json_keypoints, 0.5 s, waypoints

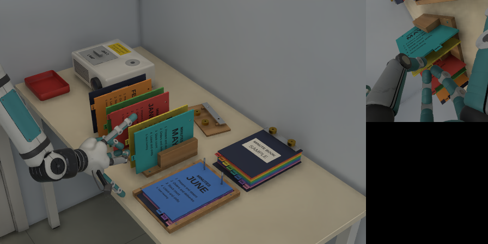R 568 -449 872, 93 13 -35, -17 98 -9, 12, tips 0 -14 146, 113 -37 129, 8 12 147, -8 11 147, -113 -37 129. Base. Camera -52 -1415 1756, 54 62 -57, 76 -65 1
{"arm": {"points": [457.0, -464.9, 913.9, 571.0, -464.8, 873.3, 565.5, -433.5, 870.6], "thumb": [0.0, -13.7, 146.2], "index": [112.8, -36.5, 129.2], "middle": [8.3, 11.7, 146.8], "ring": [-8.3, 11.1, 146.9], "little": [-112.9, -36.8, 129.1]}, "base": [0.0, 0.0, 0.000]}

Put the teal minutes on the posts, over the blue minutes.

{"arm": {"points": [466.5, -465.2, 912.9, 580.1, -460.3, 871.2, 574.0, -428.1, 871.2], "thumb": [0.0, -13.7, 146.1], "index": [112.9, -36.6, 129.5], "middle": [7.7, 11.3, 146.8], "ring": [-8.9, 11.9, 146.8], "little": [-112.3, -36.3, 129.3]}, "base": [0.1, 0.0, 0.000]}
